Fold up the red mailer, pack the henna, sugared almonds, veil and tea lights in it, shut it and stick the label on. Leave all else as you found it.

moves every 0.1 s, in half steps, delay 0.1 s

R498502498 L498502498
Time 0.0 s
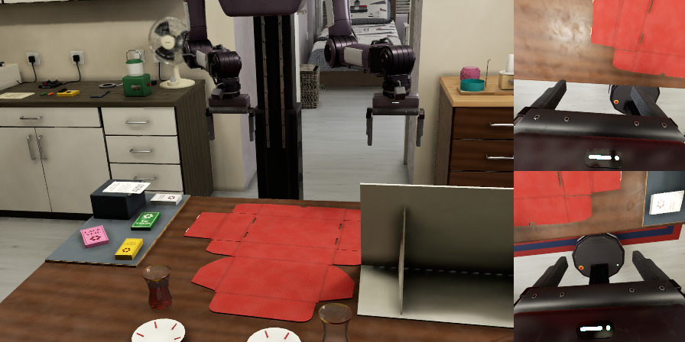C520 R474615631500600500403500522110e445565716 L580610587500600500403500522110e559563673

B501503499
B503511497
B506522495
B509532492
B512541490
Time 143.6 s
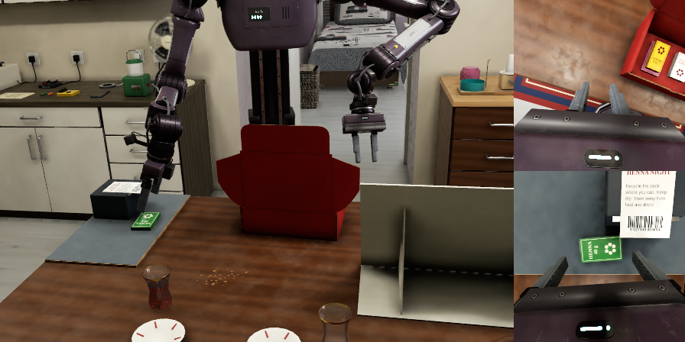C520 R417643589466594505512500599110e426584674 L566627603501590456400500498034e631539669

R490542500
R486552500
R488548502
R492538499
R492528499498502500500
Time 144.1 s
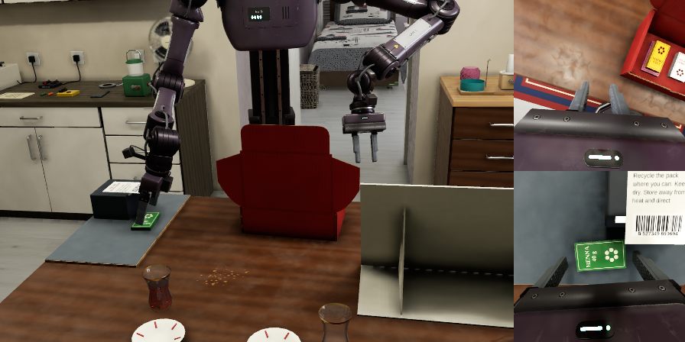C520 R414654589466594505512499599110e424583673 L566627603501590456400500498034e631539669

R494522499
R498514498
hold
hold
R500502498500500500497
hold
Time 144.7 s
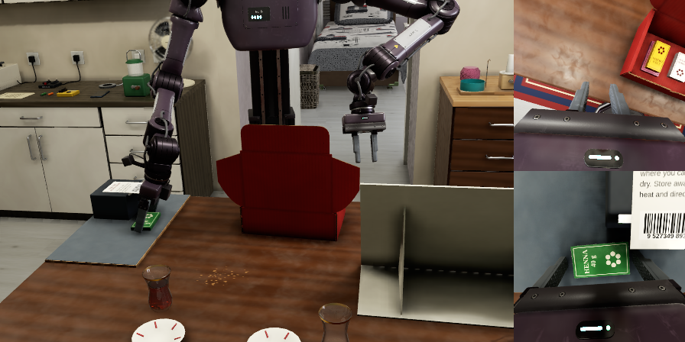C520 R413658589466594504513500599110e423583673 L566627603501590456400500498034e631539669

hold
hold
hold
R500502498500500500497
hold
R500502498502500500497
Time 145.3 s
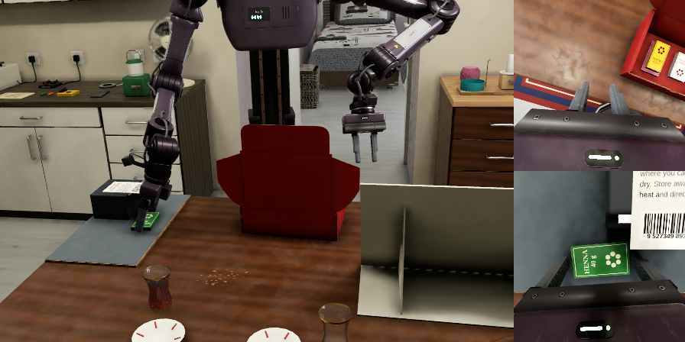C520 R413658589466594504513500599104e423583673 L566627603501590456400500498034e631539669

hold
R500502498500500500497
R500502500
R500502500500500500497
hold
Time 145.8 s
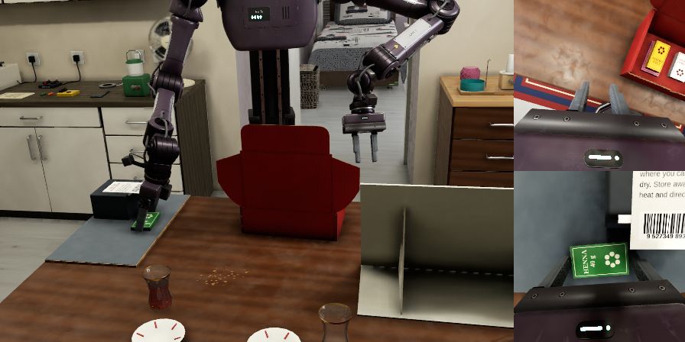C520 R413657590466594505513500599095e423583673 L566627603501590456400500498034e631539669

R500502498500500500497
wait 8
L502502498
hold
hold
hold
R500490498
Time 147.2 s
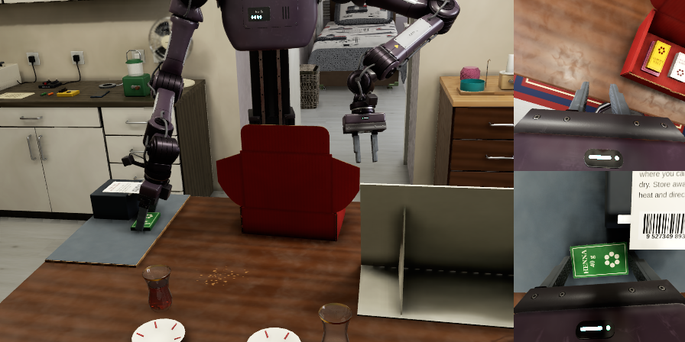C520 R413657590466594504513500599094e423583673 L567627603501590456400500498034e631539669

R502474498500498500500
R514460498500492500500
R528450496500486500500
R550452494502478500500
R570458493502470500500
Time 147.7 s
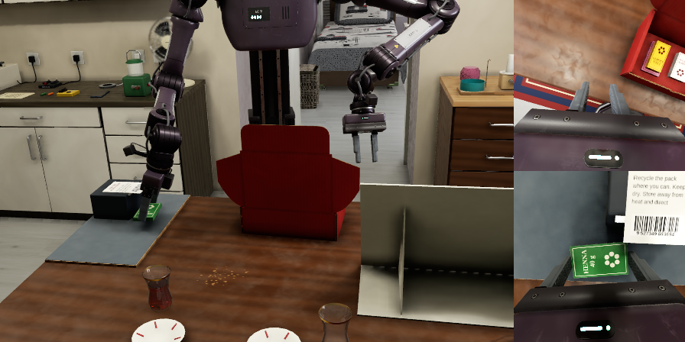C520 R419646589466594501502500600094e425584676 L567627603501590456400500498034e631539669

R578462494500464500500
R578464494500464500500
R577470500500464500500e511504502
R578476508500464500500e511504504
R578486518502464500500e502502512
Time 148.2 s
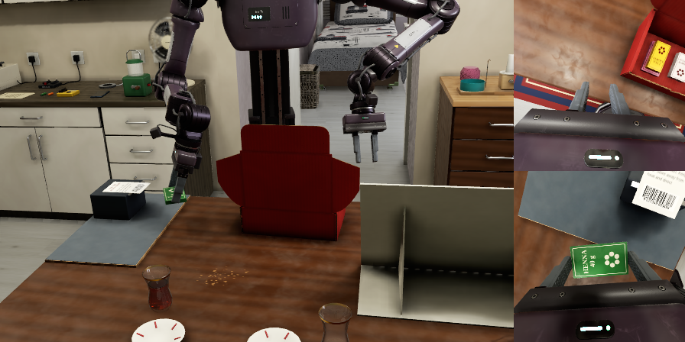C520 R441636589467594488468500595094e426584676 L567627603501590456400500498034e631539669

R579494526502466500500e496500515
R579498528500466500500
R579502526500464500500
R579504514502464498500
R581502499502464498500
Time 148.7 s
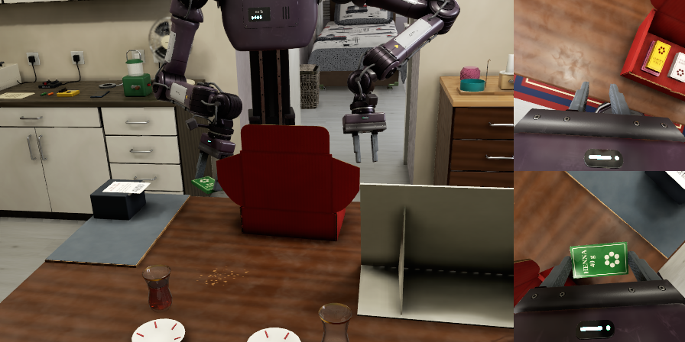C520 R464635596473594479437500578094e425584676 L567627603501590456400500498034e631539669

R581502485500464500500
R581502473500464500500
R580504467502464500500
R581502465502464498500
R581502465500464498500
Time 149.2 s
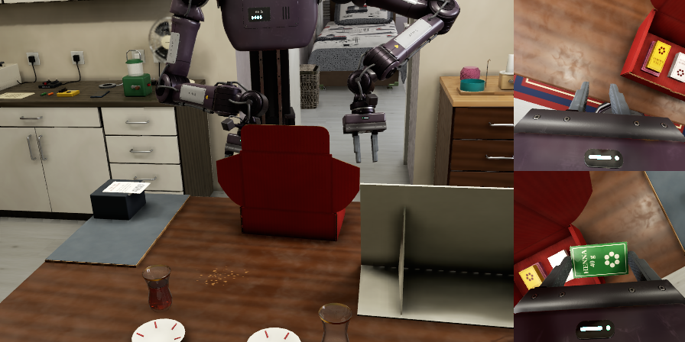C520 R484635590481594472416499555094e432584663 L567627603501590456400500498034e631539669

R580504467500464500500
R568516471500470500500
R557532477500476498500
R534556486500484498500e503480453
R513572494
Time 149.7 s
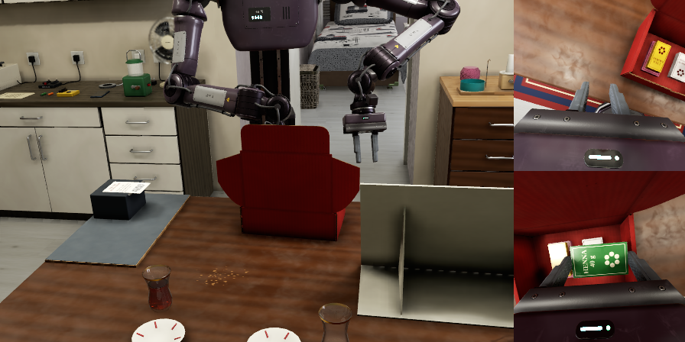C520 R504640583490594467404500528094e438581649 L567627603501590456400500498034e631539669

R499566496
R498550498
R498534498
R498526498500500500510
R498514498
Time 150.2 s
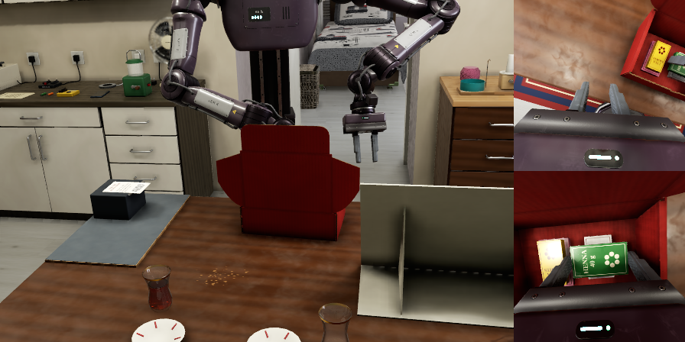C520 R504655582490594467404500527094e438578645 L567627603501590456400500498034e631539669

hold
hold
hold
hold
hold
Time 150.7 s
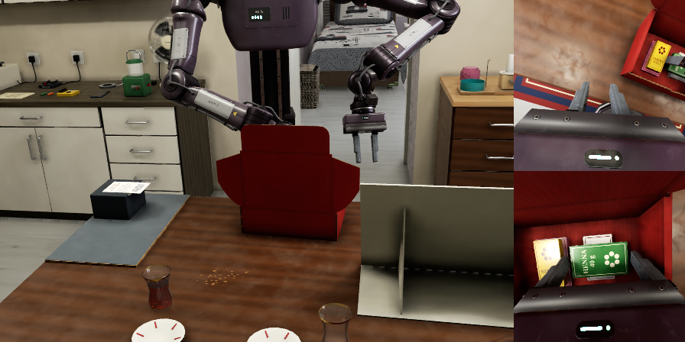C520 R504655582490594467404500527104e438578645 L567627603501590456400500498034e631539669

hold
R500488498 L497498494500506500500
R500472498 L494496489502512498500
R498448498 L493490481502520498500
R498428498500498500497 L492486473504528497500
R491430497498492498500 L491484469503534495500
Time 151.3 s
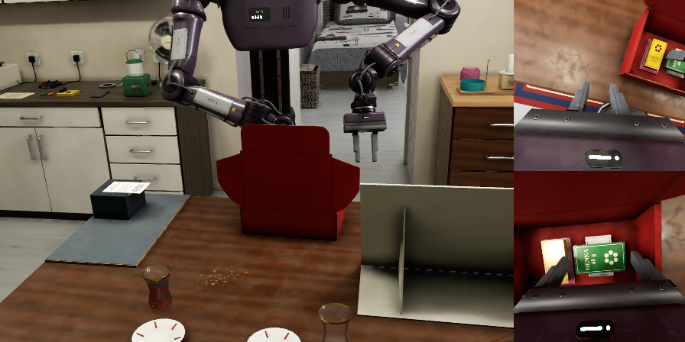C520 R504646582491594467404500527104e438580648 L566625600497590457400501510034e631538667

R483444497495484497500 L489484467503536495500
R473462496493476495497 L487484468504536497500
R469478497491470493500e436484504 L489482467504536497500
R465484497489468494497 L489482469505536495500
R465482497489466494500 L489484467505534495500
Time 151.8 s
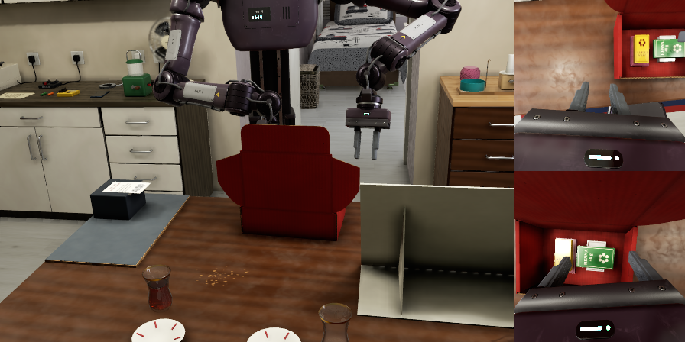C520 R499633582502591460400505506095e424578651 L563620592486592463410504543034e629538662

R467484499491466493497 L491484467503534495500
R467482499491466493500 L491484469503536495500
R467482499489466494497 L491484469503536495500
R467482499489466494500 L491482469504536497500
R467482499491466491497 L491482469504536497500
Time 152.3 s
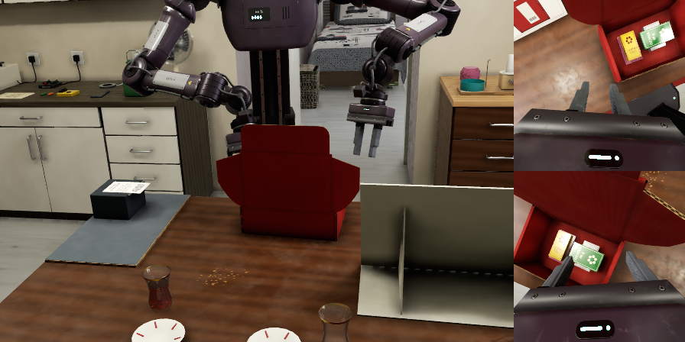C520 R489627583524585454405510469089e404566654 L560615583478594474433505574034e626539653

R467484499491466491500 L493484469503536495500
R466484501489466494497 L493484469503536495500
R466482501489466494500 L491484469503534495500
R468480501489466494497 L491484471503534495500e477488457
R468482501489466494500 L493484471503536495500e477482457
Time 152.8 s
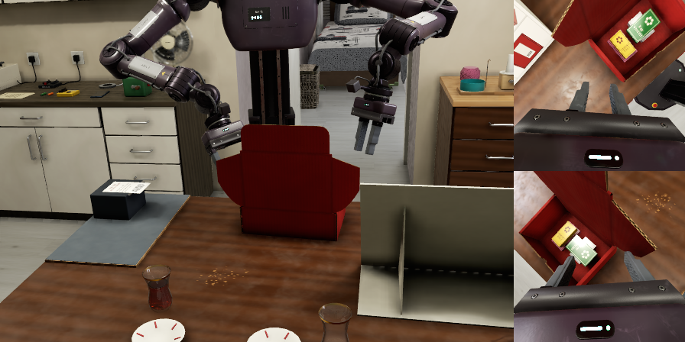C520 R480622583543579456420511442080e390554660 L558610575474595484459504591034e620538642

R468482503489466492497 L495484468503536495500e474474453
R466482501491466491500 L493484471505536495500e474462453
R466482501491466493497 L493484471504536497500e472458452
R466482501489466494500 L495484468504536497500e471452456
R468482505489466494497 L495484468503534495500e465450455
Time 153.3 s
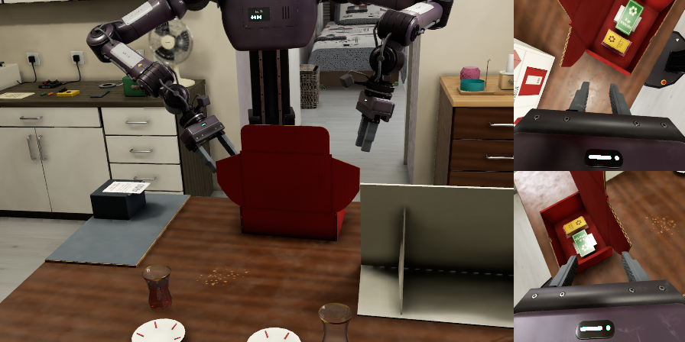C520 R471616584561572466444508417074e383543663 L557605568474597497493502600034e612528629

R468482503489466494500 L495482468503534495500e459452456
R469484499491468493497 L495486470503534495500e455454461
R475490494493474493500 L493490467503530495500e447462462
R483502472495482497497 L483502454502520498500e435468462
R492514453498490498500 L473512446500510500500e427478461
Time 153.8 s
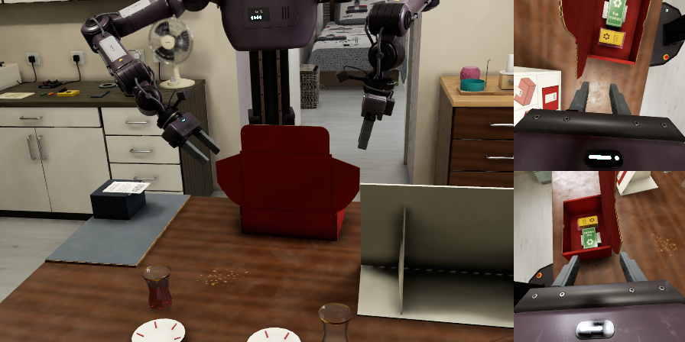C520 R463612584573565479470502405065e382540661 L554601559478597507524498597034e597516617

R498516452500496498497 L476516453500504500500e435486472
R501512465500500500500 L483514468e454488481
R501506484500500502497 L491506483e478494489
R503502495 L499502496
R502502498500500500497
